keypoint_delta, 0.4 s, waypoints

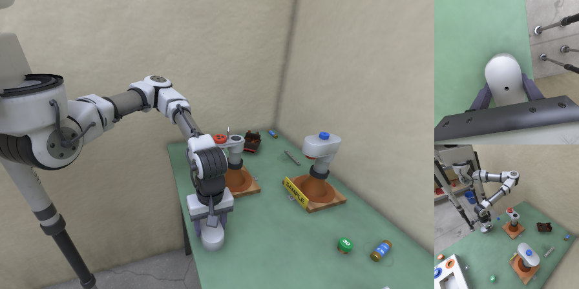R -10 496 379, 0 100 1, -95 1 -31, 59. Base. Camera 519, 1 51 86, 100 -2 0

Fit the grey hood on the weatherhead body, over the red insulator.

R505462517489500501511500498 B500500500
